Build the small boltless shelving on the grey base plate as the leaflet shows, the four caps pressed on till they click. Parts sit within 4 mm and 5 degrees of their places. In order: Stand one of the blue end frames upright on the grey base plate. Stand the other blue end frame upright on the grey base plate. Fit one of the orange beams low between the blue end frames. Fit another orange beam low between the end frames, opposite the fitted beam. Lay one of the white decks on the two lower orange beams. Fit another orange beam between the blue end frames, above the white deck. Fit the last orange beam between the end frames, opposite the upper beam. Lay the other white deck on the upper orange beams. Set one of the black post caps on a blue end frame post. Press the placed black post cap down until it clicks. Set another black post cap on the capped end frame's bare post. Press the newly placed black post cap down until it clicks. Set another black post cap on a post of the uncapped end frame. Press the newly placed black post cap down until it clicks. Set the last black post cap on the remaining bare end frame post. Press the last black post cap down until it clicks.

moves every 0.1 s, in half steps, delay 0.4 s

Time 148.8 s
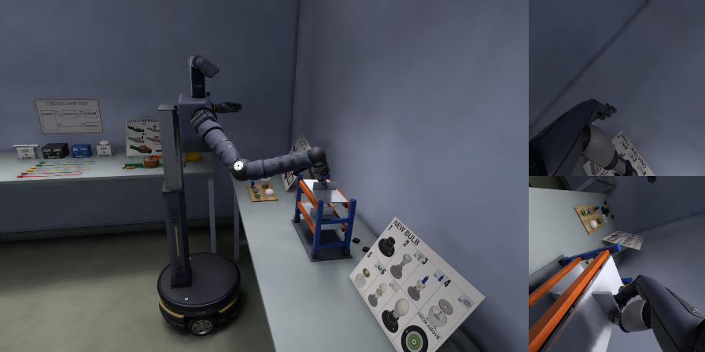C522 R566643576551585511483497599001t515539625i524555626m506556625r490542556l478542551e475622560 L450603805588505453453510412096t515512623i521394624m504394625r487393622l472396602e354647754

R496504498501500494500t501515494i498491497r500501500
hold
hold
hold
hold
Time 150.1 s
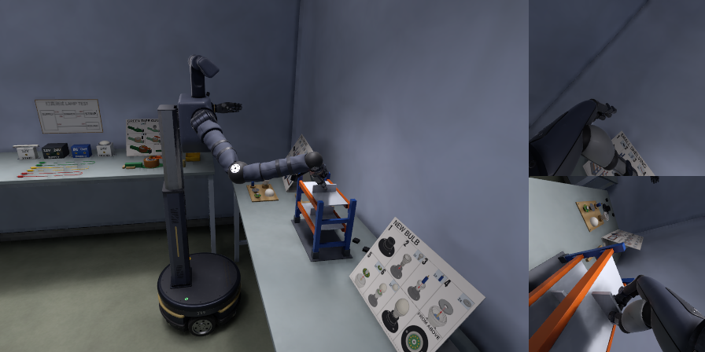C522 R566645576556582512483497598001t515539624i524555626m506555625r490543556l478542551e472624559 L450603805588505453453510412093t515512623i519394624m504413624r487405623l472400605e354647754

Ll500500480
Lr501499497
Rt501508498i499496499m500496499 L503510498501498502500t500492501i499508501r500499498
Rt500501500i500499500m500499500 L509526496503496505500t500488501i499511501
Rt500498500i500501500m500502500 L520548493507494510500t500487501i500512501r500500499
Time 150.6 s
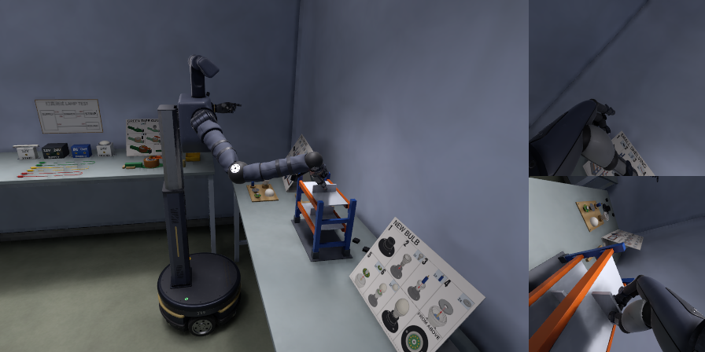C522 R566645576556582512483497598001t515539624i524555626m506555625r490543556l478542551e472624559 L450603805588505453453510412072t515512623i516395624m506456575r490460569l478461563e354647754

Rt500498500i500503500m500503500 L529568492509490516500t500487500i500513500
R498490501t500497499i500504499m500504499 L535582490510488517500t500487500i500513500
R496472501t500493500i500508500m500508500r500499502l500499501 L538590488511488519500t500487500i500513500
R491456501t500491500i500509500m500508500r500497503l501497503 L540592487511488522500t500493500i500507500
R487452506t500493500r500498506l501498505 L541592488506488523500t500495500i500504500m500500499r500500499l501499499
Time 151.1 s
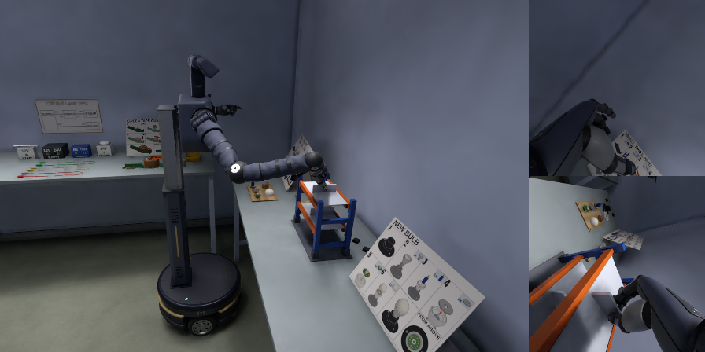C522 R566645576557582512483497598005t515537625i524556626m506557626r490543556l478542551e472624559 L453611804589512457456510411053t515500624i515407625m506457575r490460566l478461560e353648750

R478456518r500499504 L542592490506488523500t500499500i500503500r499500500
R466464532r500500503l500500502 L542592490507488524500t500497500i500504500r499500500
R454470545r500500502l500501503 L540590491506488525500t500497500r500500501e537530479
R443468558r500500502 L540592491505488524500t500499500r501500500e534526486
R436464565r500500502l500500503 L540594491506490525500t500494499i500507499m500500499r500500499l500500499e529520496
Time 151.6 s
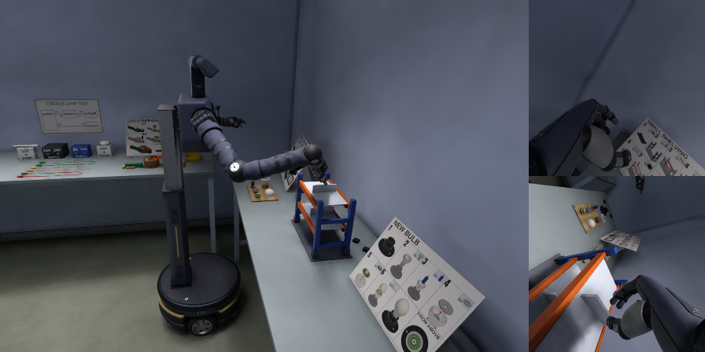C522 R562635578557582512483497599023t515528625i524566626m506566625r490540561l479539555e471622557 L466639801589534470464510407032t515486624i515422625m506457574r490460566l479461559e356652745

R432464570r500500502 L539592492505492528500t500499500i500502500m500500501r500500499l500501500e529518506
R436466568r500500502 L540592494505494528500t500493499i500506499m500500499r500500499l500500499e539522507
R438468564 L540594494505496531500t500501501i500497501m500500501r500500501l500500501e543522511
R446472556l501500501 L537590493503496532500e549522510
R458478545 L535586494503498532500
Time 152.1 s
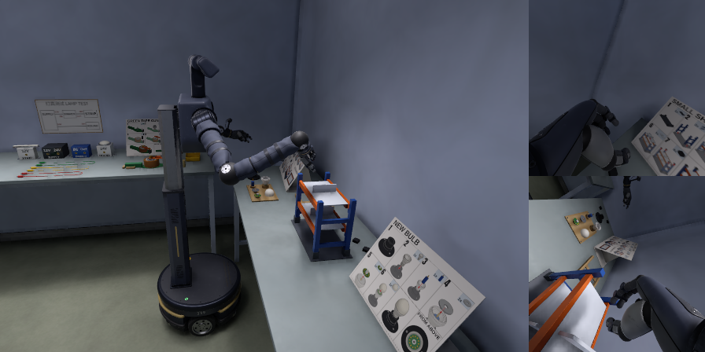C522 R547625593557582512483498599024t515528624i524567626m506566626r490540564l478540559e461624552 L477666799581556480471507404024t515481624i515428625m506457573r490460565l479461559e365659742

R470484531 L531576495501500529500t500501500
R481490518 L525558494502500523500
R490494510 L518540497502500516500
R495498503 L510526497501500509500
L504514499501500504500
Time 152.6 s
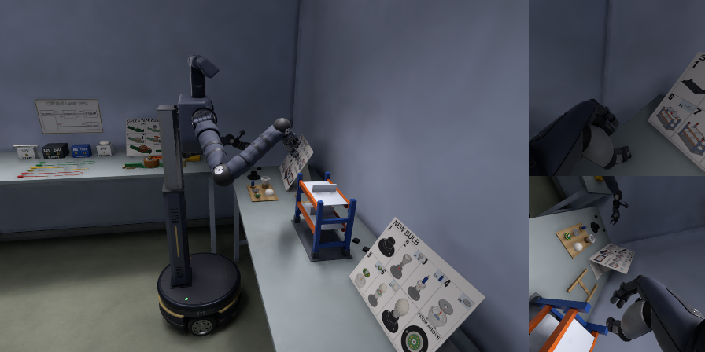C522 R534619607557582512483498599024t515528624i524567626m506566626r490540566l479539560e457624551 L486689798564575483472502404026t515482625i515425626m506457574r490460566l478461560e378665744

hold
L500500500
hold
hold
hold
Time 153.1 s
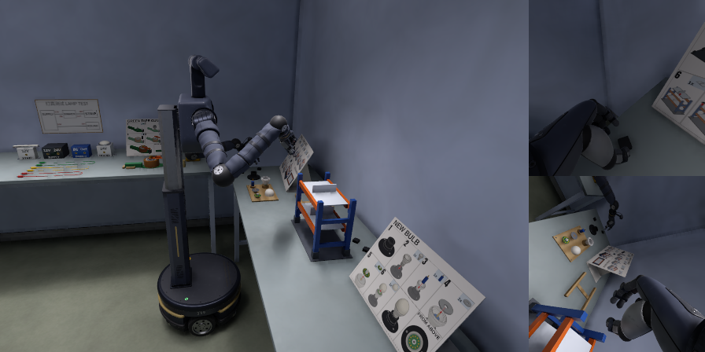C522 R532618608557582512483497599024t515528624i524567626m506566626r490540566l479539560e457624551 L489698797556582484472500404026t515482625i515425626m506457574r490460566l478461560e383667744

L504514499e498496514
L510528497e498494521
L510534497500500503500e504498512
L509536496e510504497
L508532497e510504493
L503526498e507502493
L502520499e504502495
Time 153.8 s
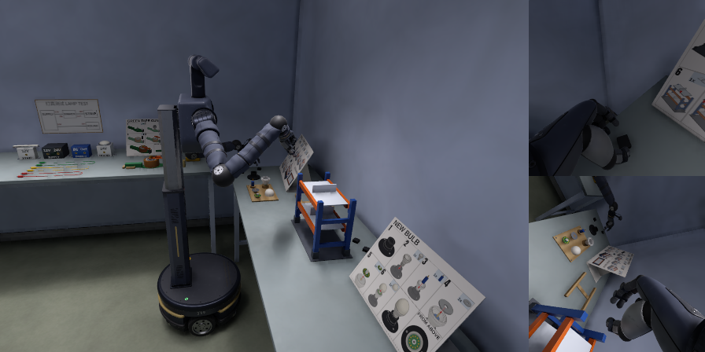C522 R532618609557582512483497598024t515528624i524567626m506566626r490540566l479539560e457624551 L490703796555582484472500404026t515482625i515425626m506457574r490460566l478461560e384666746

L502514499e503502498
hold
L500502500
hold
hold
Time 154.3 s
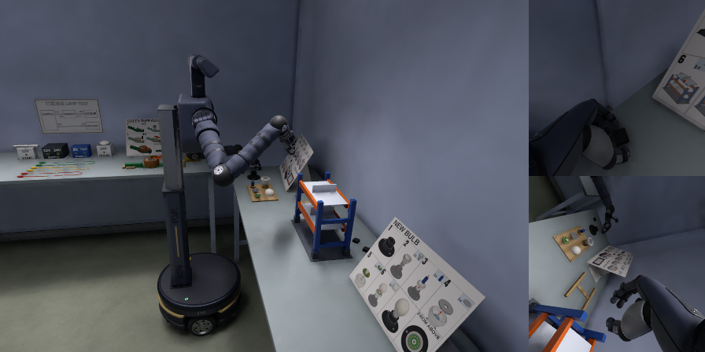C522 R532618608557582512483497598024t515528624i524567626m506566626r490540566l479539560e457624551 L492709796554582484472500404026t515482625i515425626m506457574r490460566l478461560e386667745

hold
Lt500494500i500506500
hold
Li500507500
Lt500495500i500507500
Li500507500
Lt499495500i500507500
Lt499495500i500508500
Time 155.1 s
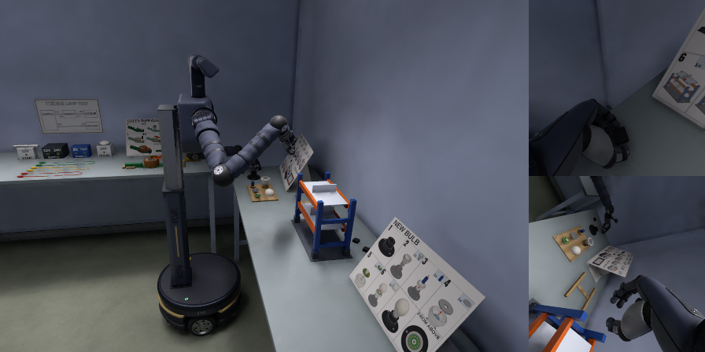C522 R532618608556582512483497598024t515528624i524567626m506566626r490540566l479539560e457624551 L492709796555582484472500404018t516477625i515430626m506457574r490460566l478461560e386667745

Lt500496499i500506498
Lt501490497i502512496m500500498r500500498l501500498
Lt502483495i503517493m500500497r500500497
L500492500t501487496i502512496l501500497
L500474500t500491498i500507498m500500497r500500497
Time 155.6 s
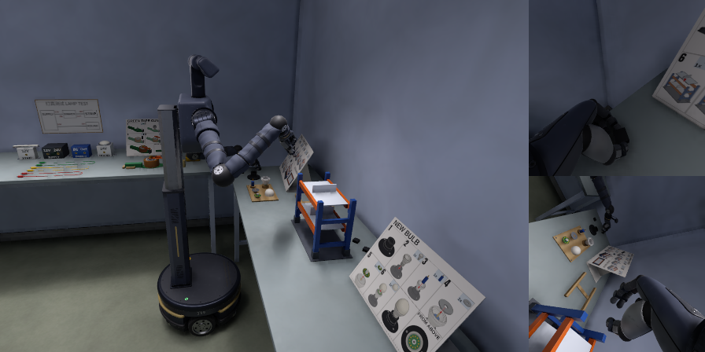C522 R532618608557582512483497598024t515528624i524567626m506566626r490540566l479539560e457624551 L492709796555582484472500404012t515474625i515436627m506457574r490460566l478461560e386667745

L504450499m500500497r500500497l501500497
L509428499500502500500m500500497r500500497
L518416497500508500500i501508498m500500497r500500497l500500498
L527412493502512499500t501492498m500500497r500500497l500500498
L536410489502514499500e526492550
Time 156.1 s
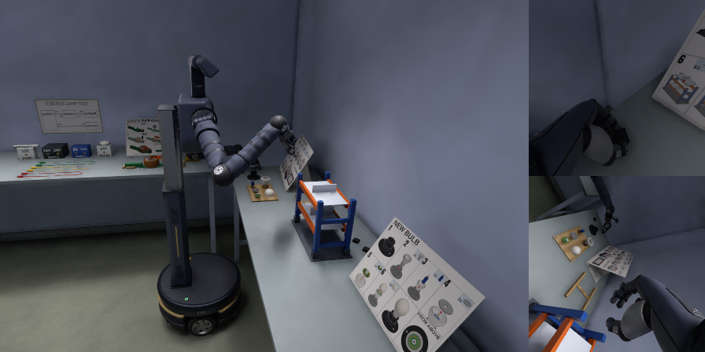C522 R532618609556582512483497598024t515528624i524567626m506566626r490540566l479539560e457624551 L492706796554582484472500404012t515473624i515437626m506457571r490460563l479461557e385667746

L541410488502516499500m500500497r500499498l500499498e533488557
L542414490501516502500t501490498i502510497m500500497
L537422491501516502500t501488497i502512496r500499498
L533434491501514502500t500492498i501508497m500499498r500499499l500499499
L527450493501512502500i501508498
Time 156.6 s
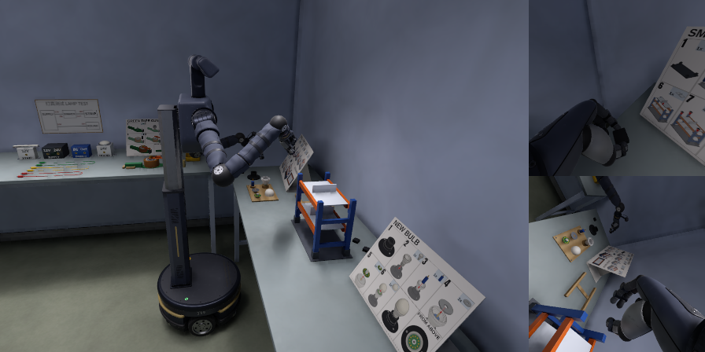C522 R532618608556582512483497598024t515528624i524567626m506566626r490540566l479539560e457624551 L500680793553582479462501407012t515473624i515437626m507456566r490460559l479460553e391665757

L519464496502508499500r499498499
L510476497500504500500i501508498
L506486498500502500500
hold
hold
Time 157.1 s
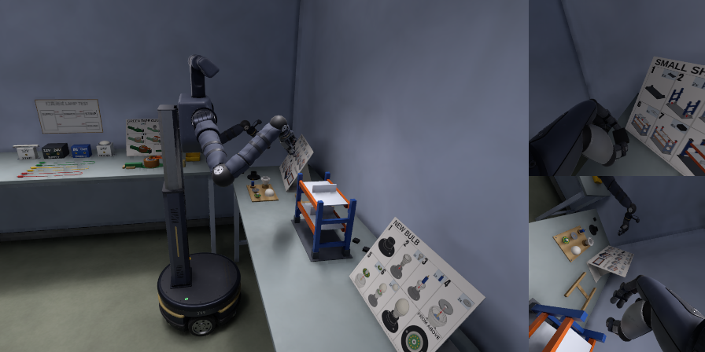C522 R532618608556582512483497598024t515528624i524567626m506566626r490540566l479539560e457624551 L508664791549583475452502412012t515473624i515437625m507455563r490459557l478459552e401661768

hold
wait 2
B498500500
B492500498
B483500496
B474500493
